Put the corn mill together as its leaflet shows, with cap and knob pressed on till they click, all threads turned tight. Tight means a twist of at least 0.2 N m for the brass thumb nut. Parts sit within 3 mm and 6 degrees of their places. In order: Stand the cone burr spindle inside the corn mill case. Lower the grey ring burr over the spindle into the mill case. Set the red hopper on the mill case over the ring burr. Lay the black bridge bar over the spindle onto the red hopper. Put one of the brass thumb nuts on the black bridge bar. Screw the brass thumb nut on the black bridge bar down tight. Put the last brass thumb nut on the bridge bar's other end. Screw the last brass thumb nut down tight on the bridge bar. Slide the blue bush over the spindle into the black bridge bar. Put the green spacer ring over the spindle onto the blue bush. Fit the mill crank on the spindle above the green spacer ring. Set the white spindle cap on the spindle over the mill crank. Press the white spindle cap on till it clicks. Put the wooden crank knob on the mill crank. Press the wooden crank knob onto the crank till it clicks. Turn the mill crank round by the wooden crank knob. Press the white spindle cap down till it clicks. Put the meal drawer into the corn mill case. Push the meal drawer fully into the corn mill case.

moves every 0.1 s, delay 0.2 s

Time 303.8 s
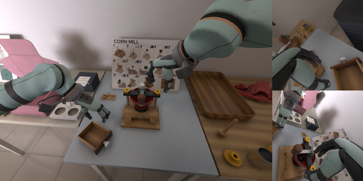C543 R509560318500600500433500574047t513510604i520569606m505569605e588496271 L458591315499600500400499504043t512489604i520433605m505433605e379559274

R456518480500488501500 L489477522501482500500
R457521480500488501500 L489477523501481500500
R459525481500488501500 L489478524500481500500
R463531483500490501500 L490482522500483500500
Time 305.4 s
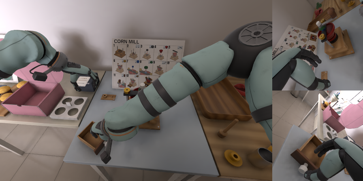C543 R465608299500600500414500551047t513510604i520569606m505569605e546521296 L448574335500600500412500452043t512489604i520433605m505433605e379549274

hold
hold
R502498499 L502499499
R503498499
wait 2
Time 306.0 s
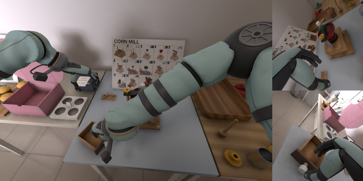C543 R466607299500600500414500551047t513510604i520569606m505569605e546520296 L448574336500600500412500452043t512489604i520433605m505433605e379549275

hold
R501506499
R501514499
R501519499
R501518499
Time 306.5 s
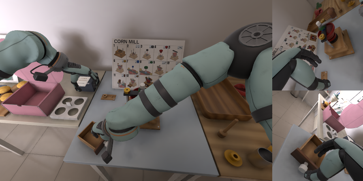C543 R466610299500600500414500551047t513510604i520569606m505569605e546523297 L448574336500600500412500452043t512489604i520433605m505433605e379549275

R501513499
R501507499
R501502499
hold
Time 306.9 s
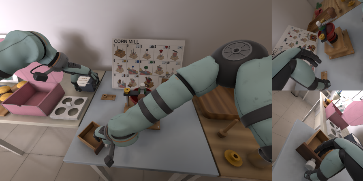C543 R466617299500600500414500551047t513510604i520569606m505569605e545529298 L448574335500600500412500452043t512489604i520433605m505433605e379549274

hold
Rt500503500i500498499m500497500
Rt500505500i500496499m500495500
Rt500505500i500495500
Rt500504500i500495500m500495500
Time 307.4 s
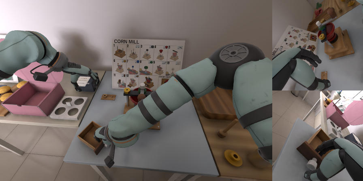C543 R466617299500600500414500551045t513511604i520568605m505568605e545529298 L448574336500600500412500452043t512489604i520433605m505433605e379549275

Rt500504500i500495500m500495500
Rt500504500i500495500m500495500
Rt500504500i500495500m500495500
Rt500504500i500496500m500495500
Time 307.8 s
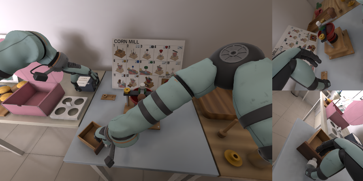C543 R466617299500600500414500551034t513516604i520562605m505562605e545529298 L448574336500600500412500452043t512489604i520433605m505433605e379549275

Rt500504500i500495500m500495500
Rt500501500i500495500m500495500
Ri499500500m500499500
Rt500509498i499498499m500497498
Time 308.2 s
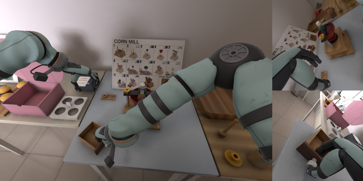C543 R466617299500600500414500551026t513518605i520558605m505557606e545529298 L448574336500600500412500452043t512489604i520433605m505433605e379549275

Rt501517496i499495498m500494497
Rt502521494i499492497m500492496
R501497498t502519495i499492498m500491497
R501488497500502500500i499491498
R502477495500506500500t501518495
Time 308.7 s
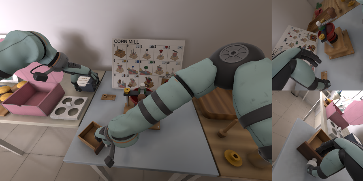C543 R466617299500600500414500551024t513520604i520557605m506557605e545529298 L448574335500600500412500452043t512489604i520433605m505433605e379549274

R505473485500511500500m499490497
R508473474500516500500
R511477467500518500500
R513482464500518499500
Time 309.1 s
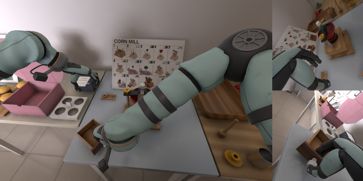C543 R468607293500600500423500564024t513521604i520557605m505557605e545521296 L448574335500600500412500452043t512489604i520433605m505433605e379549274

R517486465500519499500
R522488468500519500500
R530491477500518500500
R536494489500518500500 L502498499
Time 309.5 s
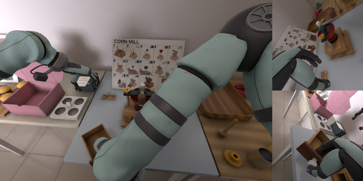C543 R475601278500600500444500583024t513521604i520557605m505557606e539513291 L448574336500600500412500452043t512489604i520433605m505433605e379549275

R538498503500519499500
R537501515500519499500
R534505522500519499500
R531509525500519499500
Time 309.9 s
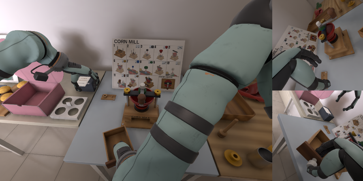C543 R490600279500600500469500595024t513521604i520557605m505557606e544510291 L449574336500600500412500452043t512489604i520433605m505433605e379549275

R525514523501518500500
R519519518501516500500
R511522509500509499500
R504520502
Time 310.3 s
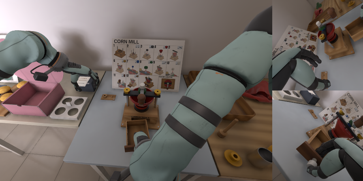C543 R501606289500600500496500600024t513521604i520557605m505557606e550515294 L448574336500600500412500452043t512489604i520433605m505433605e379549275

R501511500
R500502499
hold
hold
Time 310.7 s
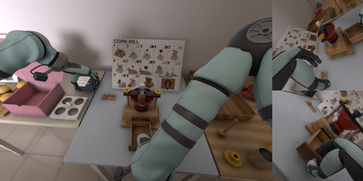C543 R502612290501600500498500600024t513521604i520557605m505557606e549519295 L448574336500600500412500452043t512489604i520433605m505433605e379549275

R501499501
R501500504
R502501505
R502501505
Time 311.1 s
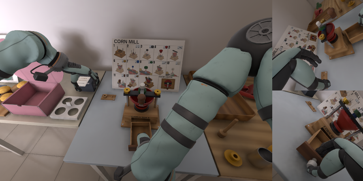C543 R502613291501600500498500600024t513521604i520557605m505557606e549519296 L448574336500600500412500452043t512489604i520433605m505433605e379549275

R501500505
R501499506
R501499506
R502499505
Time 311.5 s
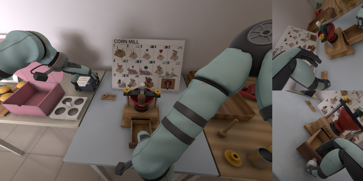C543 R502613294501600500498500600024t513521604i520557605m505557606e551520296 L448574336500600500412500452043t512489604i520433605m505433605e379549275

R504498503
R505498501
R502499500500503501500
R497499501500506501500
